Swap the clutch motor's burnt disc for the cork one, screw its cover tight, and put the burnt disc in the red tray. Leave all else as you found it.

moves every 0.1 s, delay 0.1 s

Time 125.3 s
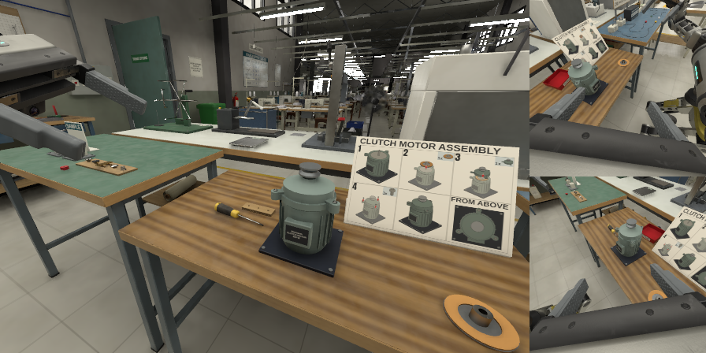C522 R562510285458558570578483561110e626535228 L456510315585552509494526404110e377533273 E518522

hold
R500498500 L500498500
R500492500e500492500 L500493500e500492500
R500485500e500485499 L500485500e500486501
R500479500e500479499 L500478500e500479501
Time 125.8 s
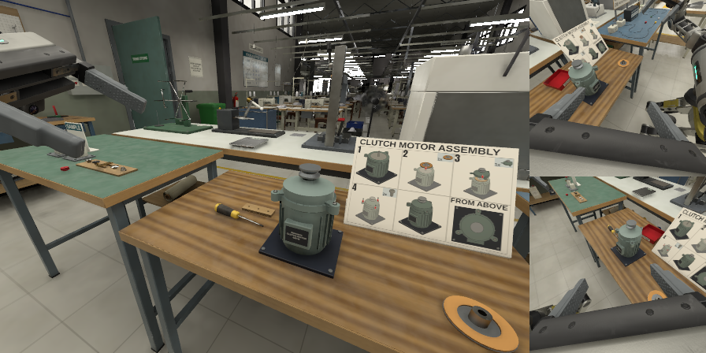C522 R562510285458558570578483561110e626536228 L456509315585552509494526403110e377534273 E518522

R500475500e499476502 L500475500e500473499
R500475500e499476503 L500475500e500473498
R500477500e499477503 L500476500e500475499
R500477500e500477501 L500477500e500477500
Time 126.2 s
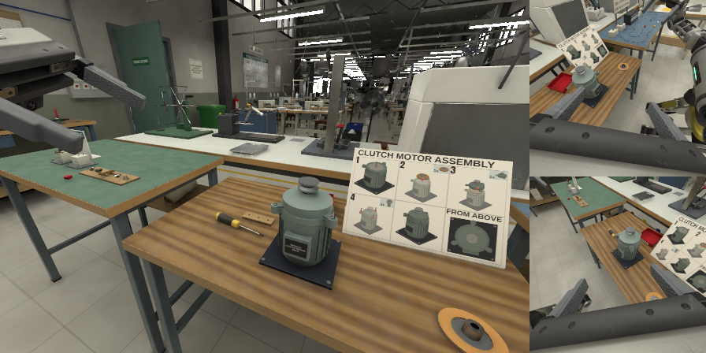C522 R562509285458558570578483561110e626534229 L456508315585552509494526403110e377531272 E518522

R500477500e500477500 L500478500e500478500
R500478500e500478499 L500478500e500479500
R500481500e500480499 L500480500e500481500
R500481500e500481500 L500482500e500481500
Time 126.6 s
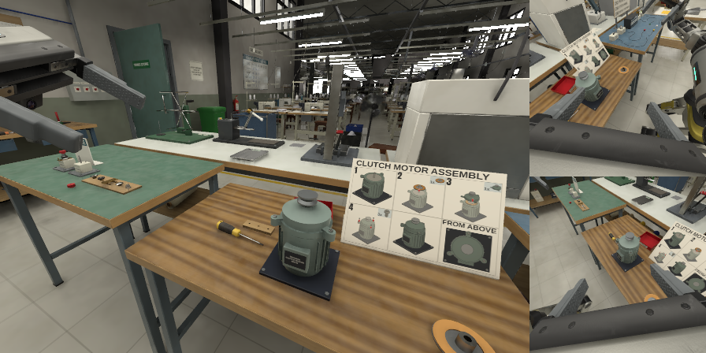C522 R562509285458558570578483561110e626535229 L456508315585552509494526403110e377532272 E518522

R500481500e500481500 L500481500e500481500
R500484500e501482497 L500484500e500485502
R500490500e501488495 L500490500e500492503
hold
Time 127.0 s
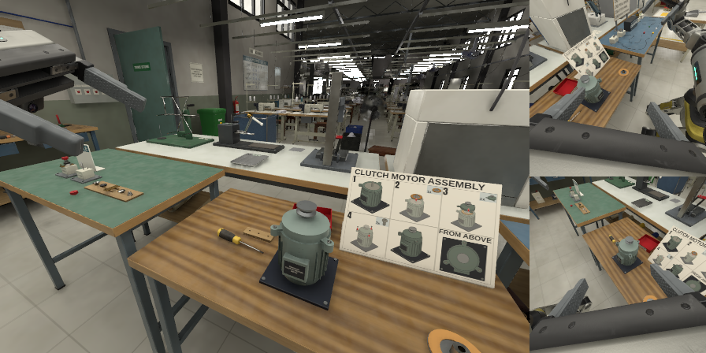C522 R562510285458558570578483561110e626535228 L456509315585552509494526404110e377533273 E518522

hold
hold
L500499500
hold
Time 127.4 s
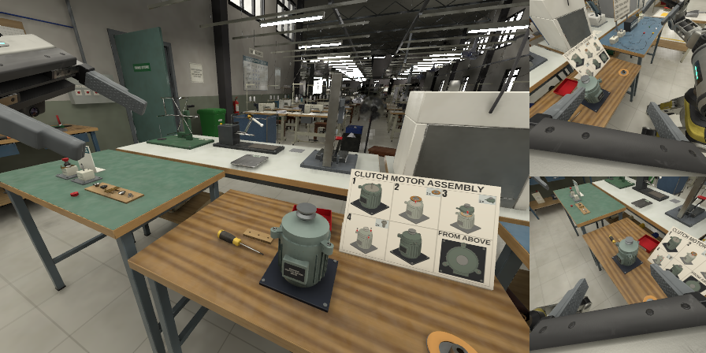C522 R562510285458558570578483561110e626535228 L456510315585552509494526404110e377533273 E518522

B501500502
B503500510
B506500521
B510500533
R499500501 L499500500 B514501544
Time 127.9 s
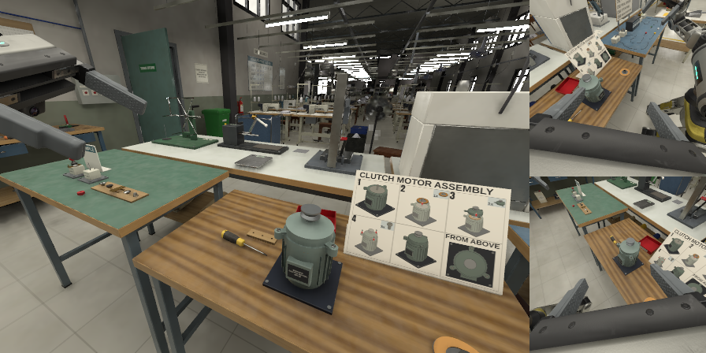C522 R562510285458558570578483561110e626535228 L456509315585552509494526404110e377533273 E518522

B517501553
B519501561
B521501568
B522502574
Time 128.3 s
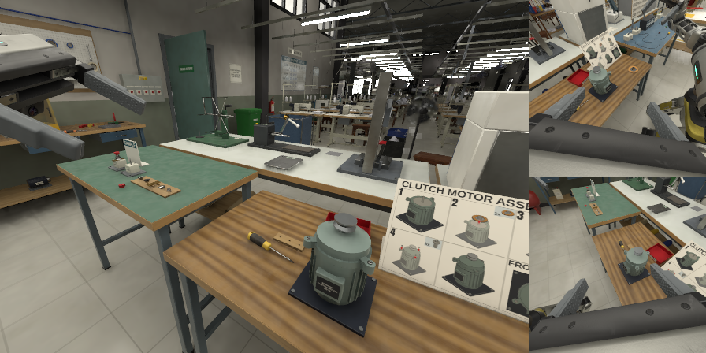C522 R561510285458558570578483561110e626535233 L456509315585552509494526403110e376533271 E518522

B523502577
L499500500 B524502579
B524501578
B523501576
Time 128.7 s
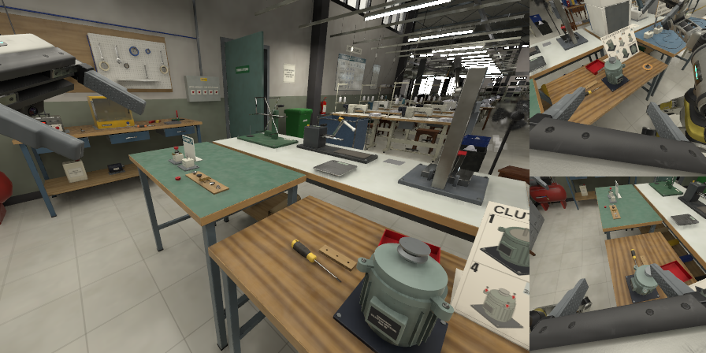C522 R561510285458558570578483561110e626535234 L456509315585552509494526404110e376534271 E518522

B522502572
B520502566
B518501558
B515500550
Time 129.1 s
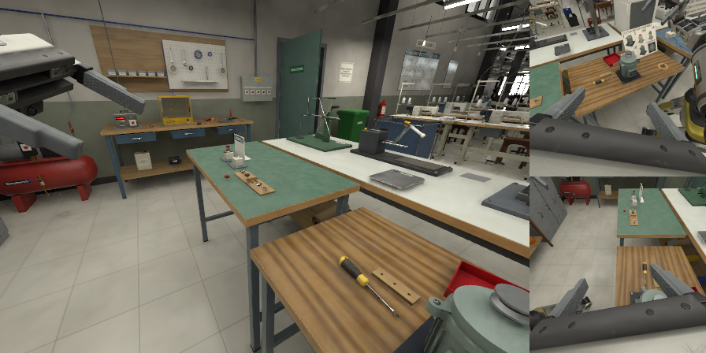C522 R561510285458558570578483561110e626535228 L456509315585552509495526403110e378534273 E518522

B512500540
B509500529
L501500500 B505500517
R501500499 B502500505
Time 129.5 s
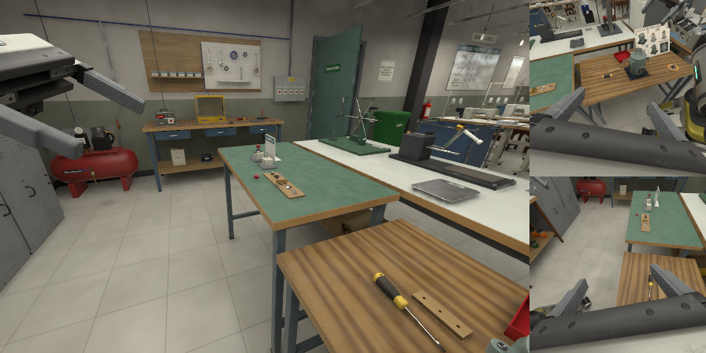C522 R561510285458558570578483561110e626535228 L456509315585552509494526403110e378534273 E518522

B502500493
B504500483
B507500473
L501500501 B509500463
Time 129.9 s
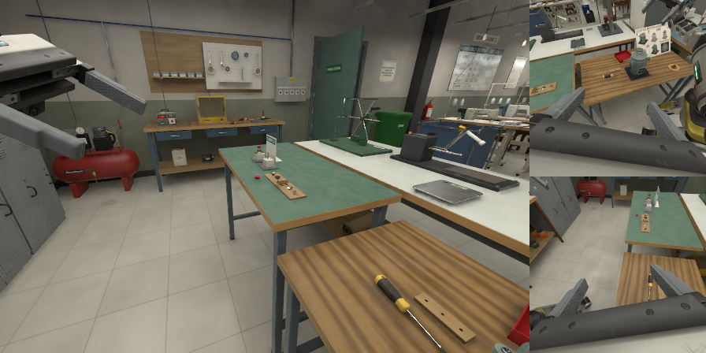C522 R562510285458558570578483561110e626535227 L456509315585552509494526404110e378533275 E518522

R501500500 B512500453
B514499445
R501500500 L501500501 B516499438
B517499432
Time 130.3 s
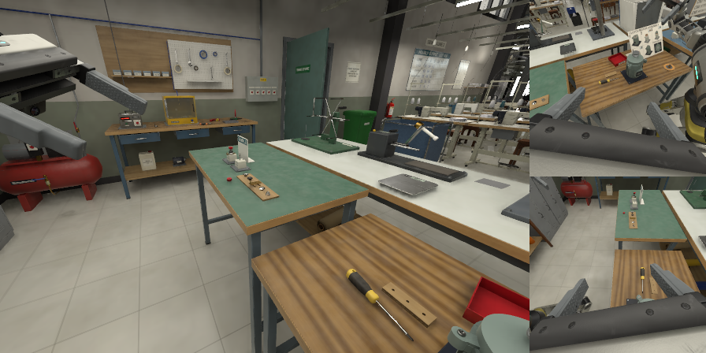C522 R562510284458558570578483561110e626535226 L457509316585552509494526403110e379533277 E518522

B518499427
B519499423
L501500500 B520498420
B520498419
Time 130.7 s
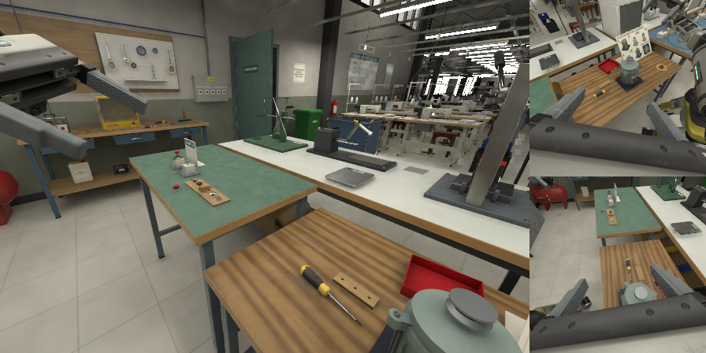C522 R562510284458558570578483561110e626535228 L457509316585552509494526403110e378533273 E518522

B520499420
R500500499 B520499422
B519499426
B517499430
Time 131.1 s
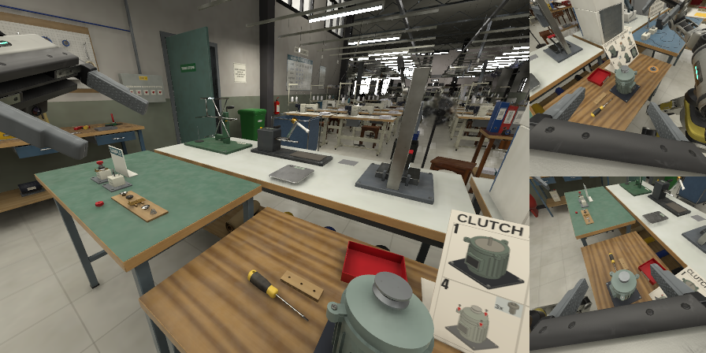C522 R562510284458558570578483561110e627535225 L457510316585552509494525403110e379532277 E518522

B516499436
B514499443
L499500500 B512499451
B510499460
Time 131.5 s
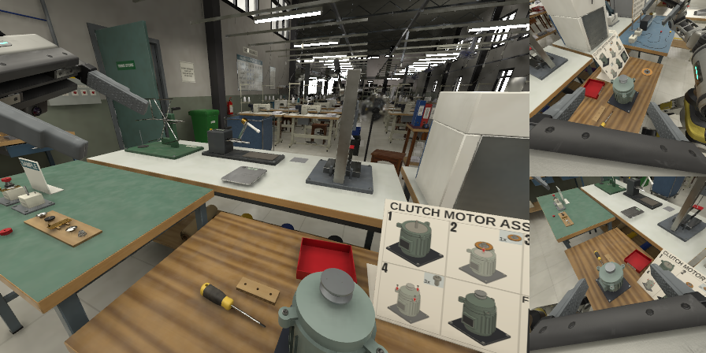C522 R562510284458558570578483561110e626535228 L457510316585552509494525403110e377532273 E518522

R499500500 B508500469
B505500479
B502500490
R499499500 L499500499
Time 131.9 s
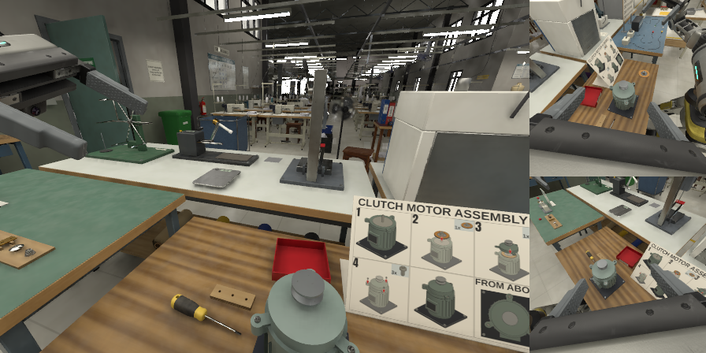C522 R562510284458558570578483561110e626535228 L457510316585552509494525403110e377533273 E518522

L499500499
hold
hold
hold
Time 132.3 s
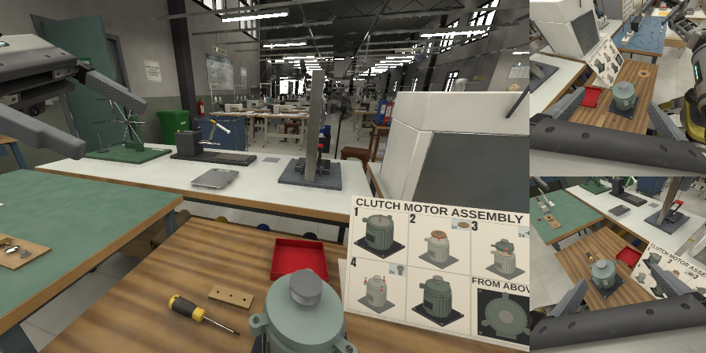C522 R561510285458558570578483561110e626535228 L457510316585552509494526403110e377533273 E518522

hold
E498504
E490524
E478555
E467584
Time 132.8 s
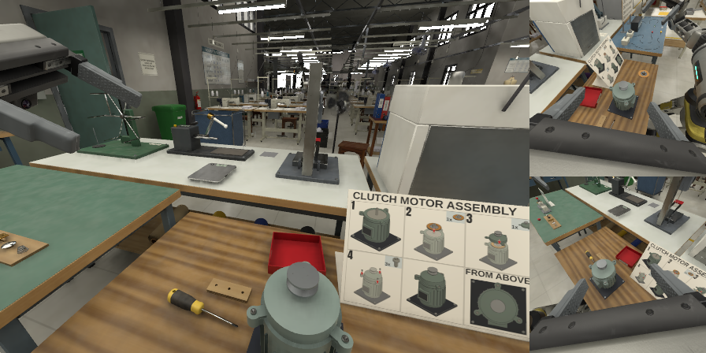C525 R560509286457558569576483562110e626534231 L455508315585552511496526403110e377532271 E516525

E462598
E465589
E476560
hold
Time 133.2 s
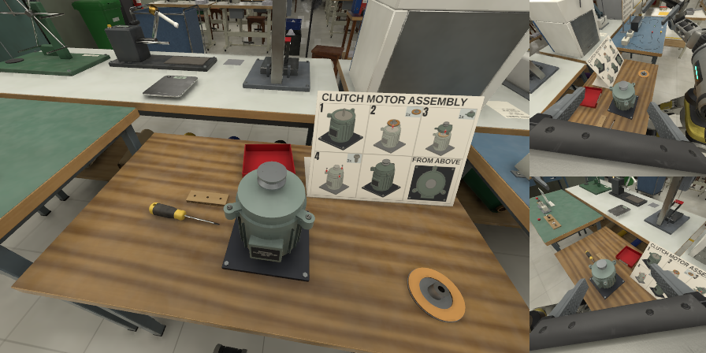C547 R551501297447558562567483573110e624526253 L442501310582552523511526404110e372524255 E508547

hold
hold
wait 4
L500501500
L499503501498498500500
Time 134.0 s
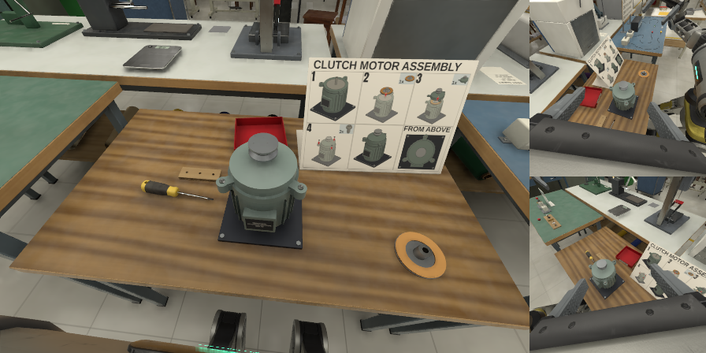C551 R549500300445558560564483575110e623524257 L440499310581552525513526404110e371523252 E506551

L498505503495496500500
L498509505492495499500
L497512507489493499500
L496516508487491499500
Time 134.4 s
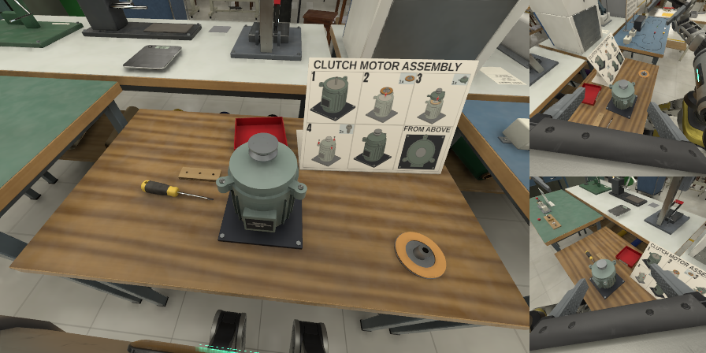C551 R549500300445558560564483575110e623524257 L440501311580554526518519404110e371524253 E506551

L496519509485489499500
L496522509482488499500
L497524510480486499500
L498526511479484499500
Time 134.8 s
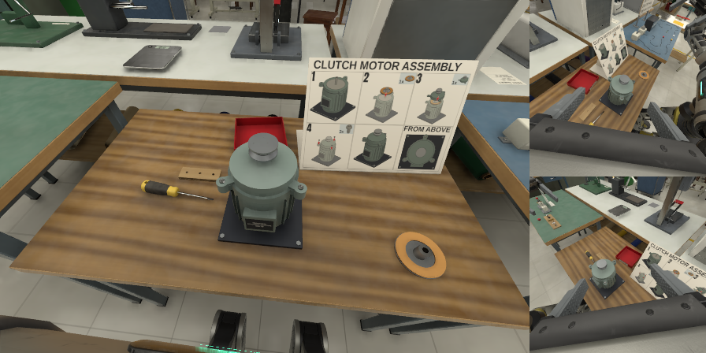C551 R549500300445558560564483575110e623524257 L438511315577559525535493407110e371527254 E506551

L498529511478483500500
L499532511476482500500e501498501
L501533511475480501500e499479491
L503534510474479502500e505527526
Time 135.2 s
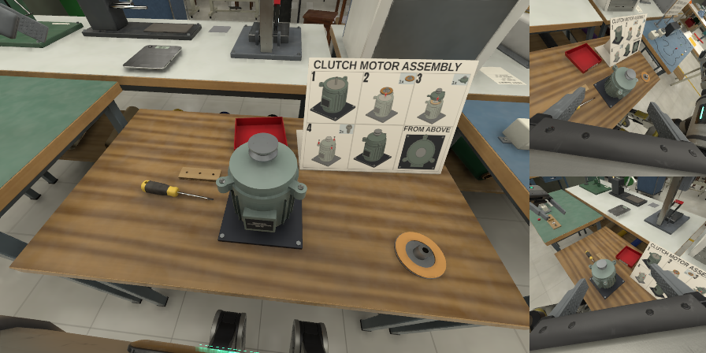C551 R549500300445558560564483575110e623525257 L438524320571567522557464426110e371525254 E506551

L503536510473475503500e507537532
L508542513470473504500e509529535
L510539510472474506500e508511525
L508535506476475507500e506505518
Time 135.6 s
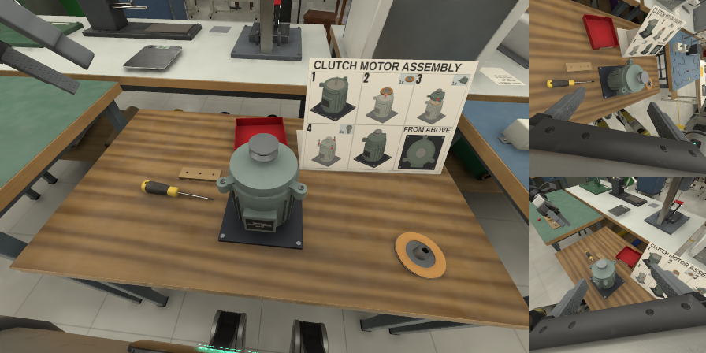C551 R549500300445558560564483575110e623524257 L439537324562576518576447461110e373535262 E506551

L507533506479474508500e507503518
L507532506480474509500e507502518
L507530504482473510500e507499517
L505528504485473511500e507497516
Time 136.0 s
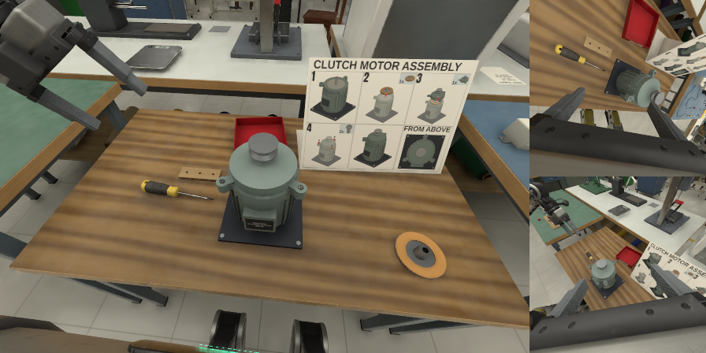C551 R549500300445558560564483575110e623524257 L442551326547588511587452510110e376536270 E506551

L504526504488473512500e507496516
L502524504491473513500e508494517
L500521504494474513500e509493516
L499517504496474513500e508492515
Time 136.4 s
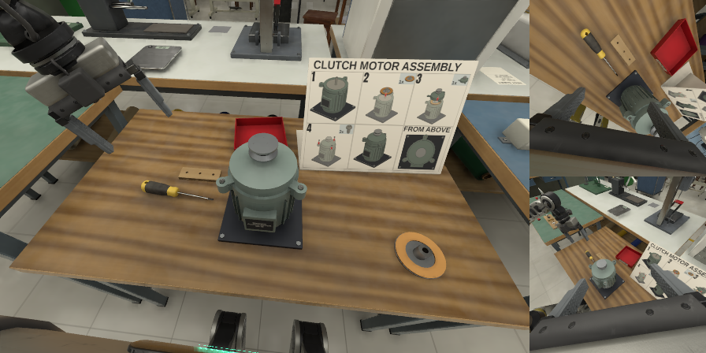C551 R549500300445558560564483575110e623524257 L444562328526596509581473552110e380534278 E506551

L497516504498475512500e507489513
L495514504500476512500e507490512
L494510504502478511500e507490512
L494508504504480510500e508490508
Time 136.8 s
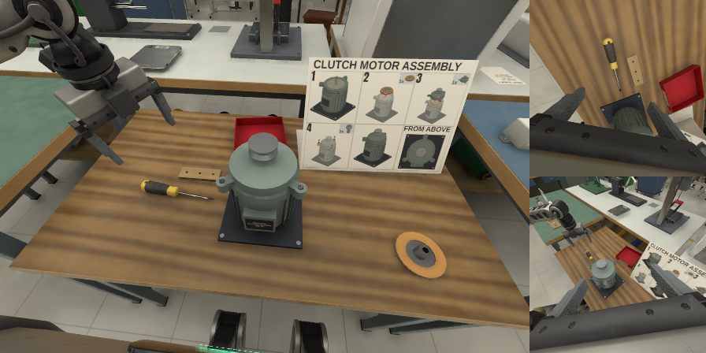C551 R549500300445558560564483575110e623524257 L443570330504599511559489580110e383530283 E506551

L493506504505482509500e507490508
L493505504505484508500e506491507
L493503504505486507500e504491505
L494502503505488506500e505491505
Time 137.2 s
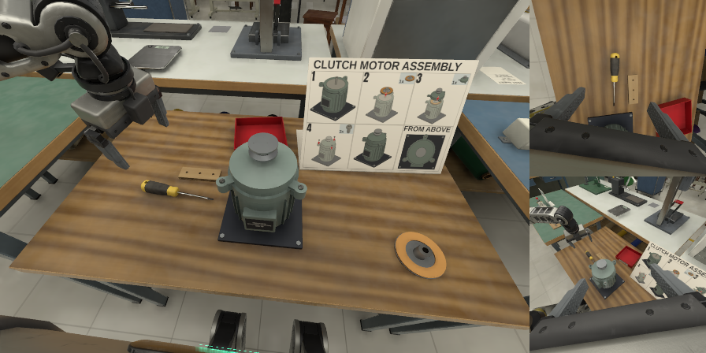C551 R549500300445558560564483575110e623524257 L440573332484597517534489593110e386525287 E506551

L495501503504490505500e503495504
L496501502503493504500e502497503
L497501502502495502500e502496502
L498500501501498501500
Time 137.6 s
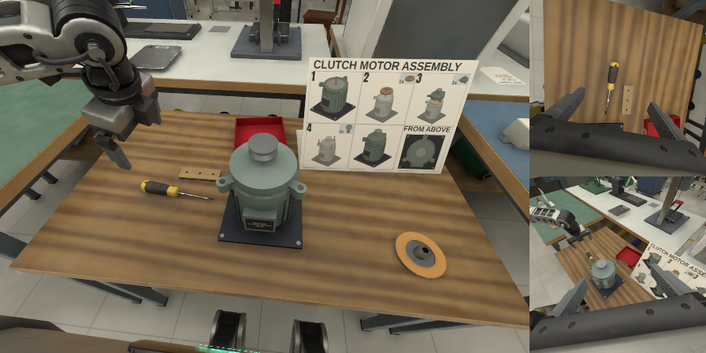C551 R549500300445558560564483575110e623525257 L438574333475595520523486596110e387523289 E506551

hold
hold
R490503504493504504460 L500514500500500500460
R478507509486508509460 L500529500500500500460
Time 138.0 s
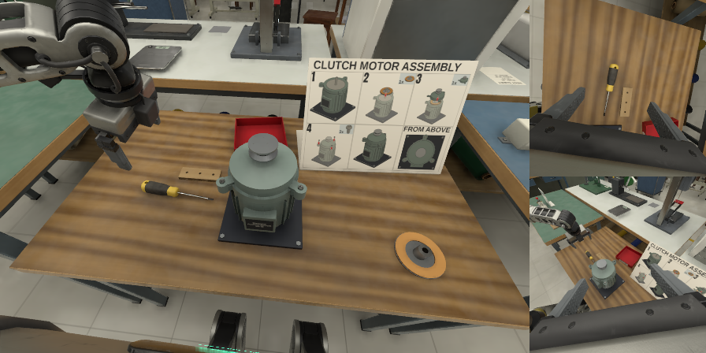C551 R549500300445558560565484574110e623524259 L437574334475595520522485596110e387524289 E506551

R467511513479511513460 L499541500500500500460
R461513515475513515472 L500546500501500500476
R459513515474515516500 L500548499
R458513516473515516500 L500546499
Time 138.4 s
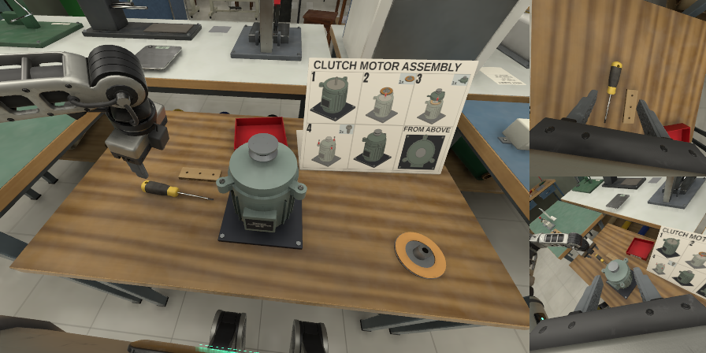C551 R534505306443565550576521561050e614521272 L437592333474594521521485596070e388531290 E506551

R458513515473515517500 L500536500e504509504
R458512516473515517500 L501524500e503506503
R459512516473515517500 L500511500e503504502
R458512516474515516500 L500504500
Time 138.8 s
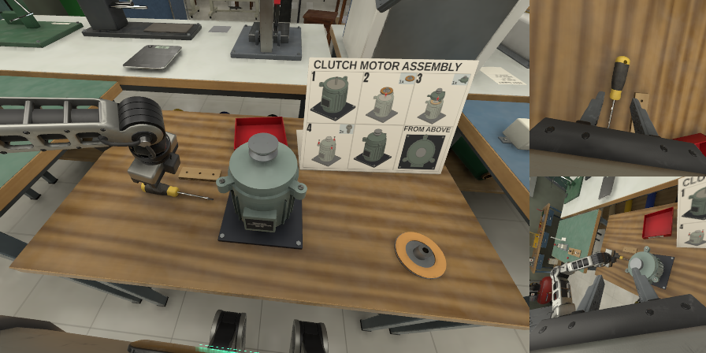C551 R516510313436567536576559527050e604521283 L437606333474594521522485596046e389535291 E506551

R460511515475514516500
R464509513477513515500
R474507510483510511500
R483504507490506507500
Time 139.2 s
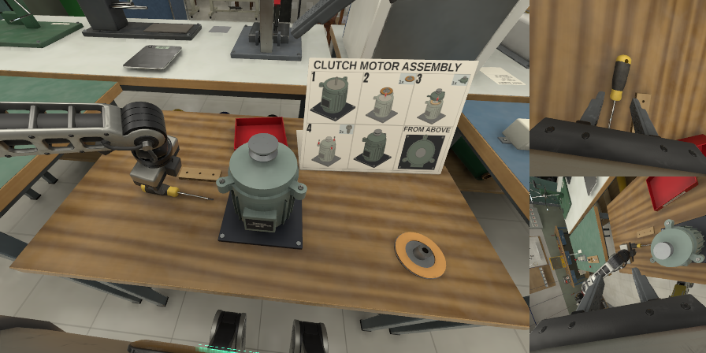C551 R500515319427563526563577488050e595524290 L437606333475594521522485596046e389535291 E506551

R492502503495503503500
hold
hold
hold
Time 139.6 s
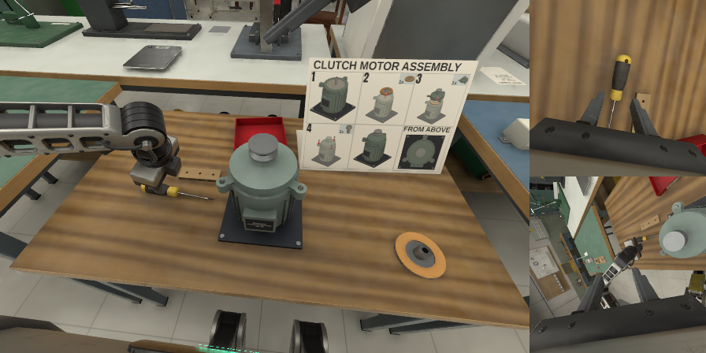C551 R497516320426562525559578480050e594524291 L437606333475594521522484596046e389535291 E506551

hold
L497510502500499500500
L494519504
R500500501 L493524505
L494523506
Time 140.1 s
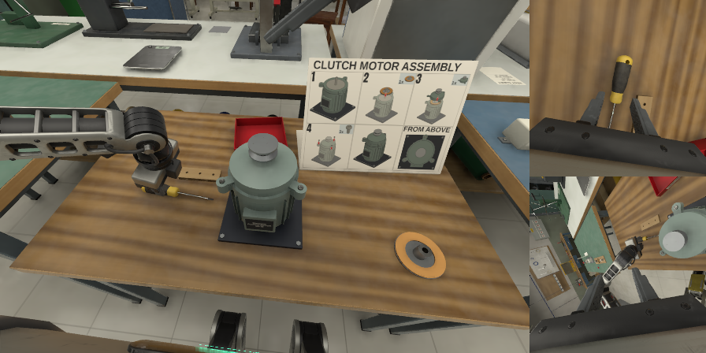C551 R497516320426562525559578480050e594524291 L436610334474594520521485597046e389536291 E506551

L495520505
L496516503500500500500
L497511502
L498507502
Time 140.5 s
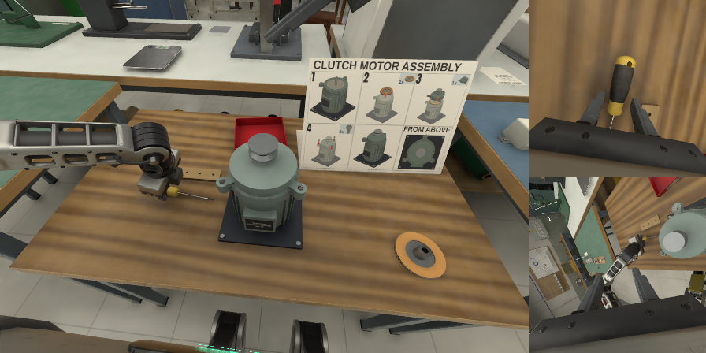C551 R497516320426562525559578480050e594524291 L434619336474594520520485597046e390540291 E506551

L499503501
L500501500
L500500500500500500460
L500500500500500500460
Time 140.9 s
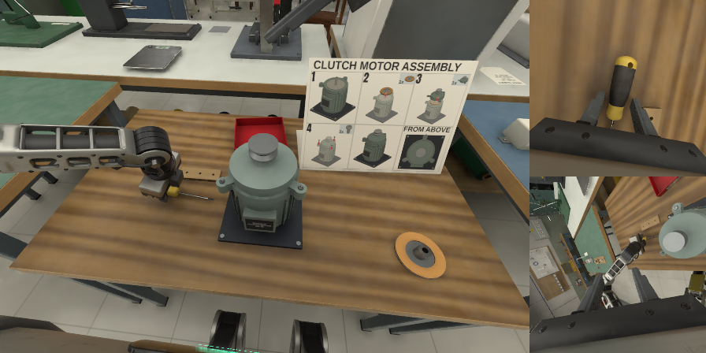C551 R497516320426562525559578480050e594524291 L433621337474594520521485597046e391540291 E506551

L500500500500500500465
hold
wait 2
L500486500499502500500
L500471500498505501500
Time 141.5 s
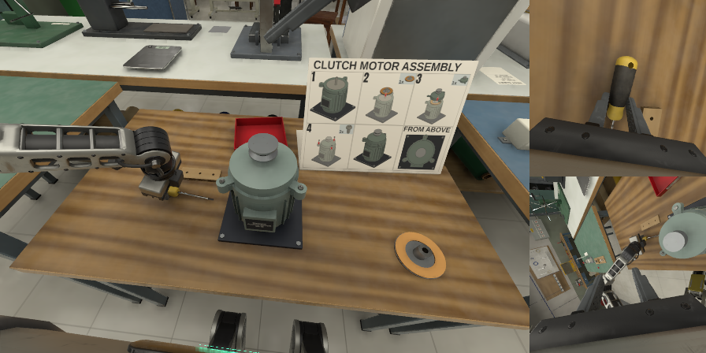C551 R497516320426562525559578480050e594524291 L433620337474594520521485597031e390540291 E506551

L500458500496516504500e493479496
L501452500493528506500
L501448500490536507500
L502448500490540506500
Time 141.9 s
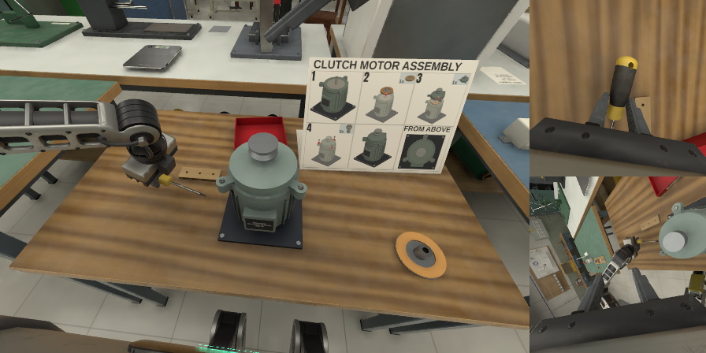C551 R497515320426562525559578480050e594524291 L433601337475594521549494587031e387530289 E506551

L505453500491542502500
L509460500491544497500
L513468500491544493500
L515475499491543489500e494492490
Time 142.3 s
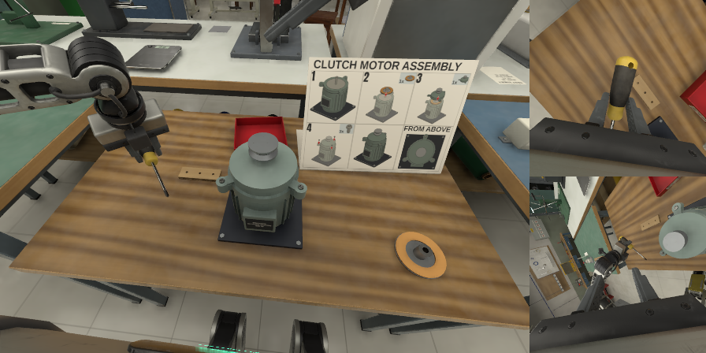C551 R497515320426562525559578480050e594524291 L436582336488597520591503540031e383525284 E506551

L516478498491543488500
L516478498492544487500
L516478497494544486500
L516478497496543485500
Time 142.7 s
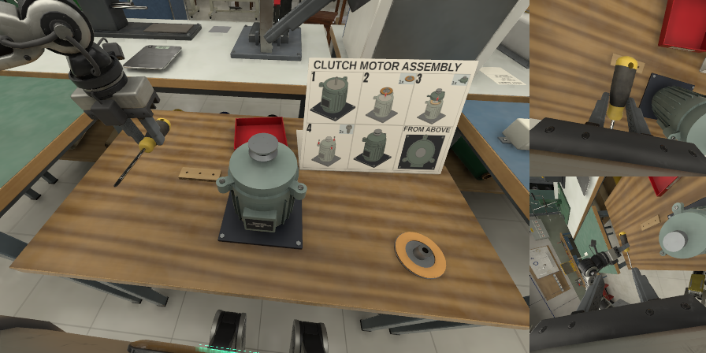C551 R497516320426562525559578480050e594524291 L443573336515599506597486478031e383524282 E506551

L516478497500542484500
L516478498503541481500
L515478498507540479500
R498501500 L516478498511538477500
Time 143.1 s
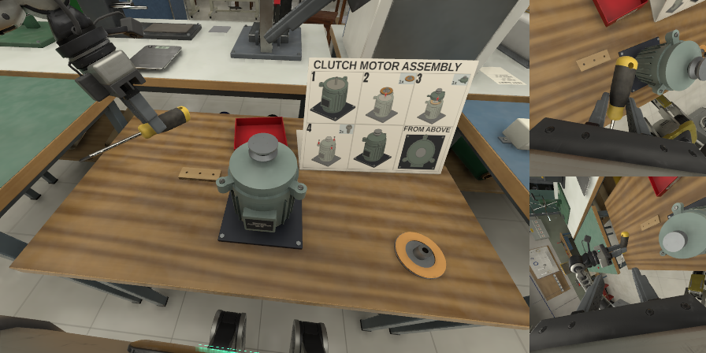C551 R497516320426562525559578480050e594524291 L450563334539591490560466427031e384525284 E506551

R489509503 L516478498513536475500e502503503
R478518507 L515479498513536474500e504503506
R469525511 L514479498512535475500
R466528511 L512480497511533476500
